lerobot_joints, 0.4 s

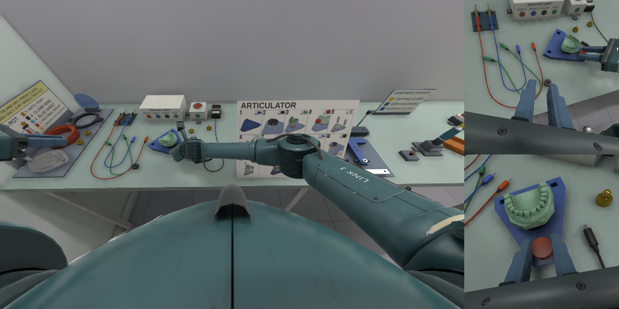R joints 64 -11 -102 56 -155 31 60, 536 232 33, 56 56 -61, 71 -71 0, 27. L joints -40 62 56 113 -86 69 -26, 392 475 232, 64 -29 -71, -42 -91 0, 17. Torso joints 461. Base. Head 0 52. Camera 104 0 541, 61 0 -79, 0 -100 0
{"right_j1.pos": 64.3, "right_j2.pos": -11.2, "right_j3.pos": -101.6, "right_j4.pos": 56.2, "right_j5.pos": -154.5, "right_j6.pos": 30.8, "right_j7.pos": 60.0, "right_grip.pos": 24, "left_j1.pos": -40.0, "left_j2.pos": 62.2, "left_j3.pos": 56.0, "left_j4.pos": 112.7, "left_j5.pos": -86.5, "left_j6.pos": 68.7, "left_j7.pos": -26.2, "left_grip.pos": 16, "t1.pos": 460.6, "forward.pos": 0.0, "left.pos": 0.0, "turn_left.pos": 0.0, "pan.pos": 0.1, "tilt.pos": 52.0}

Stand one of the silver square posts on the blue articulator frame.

{"right_j1.pos": 64.3, "right_j2.pos": -11.1, "right_j3.pos": -101.7, "right_j4.pos": 56.3, "right_j5.pos": -154.6, "right_j6.pos": 30.8, "right_j7.pos": 60.0, "right_grip.pos": 36, "left_j1.pos": -40.0, "left_j2.pos": 62.1, "left_j3.pos": 55.9, "left_j4.pos": 112.7, "left_j5.pos": -86.5, "left_j6.pos": 68.5, "left_j7.pos": -26.3, "left_grip.pos": 16, "t1.pos": 461.2, "forward.pos": -0.1, "left.pos": 0.0, "turn_left.pos": 0.0, "pan.pos": 0.1, "tilt.pos": 52.0}
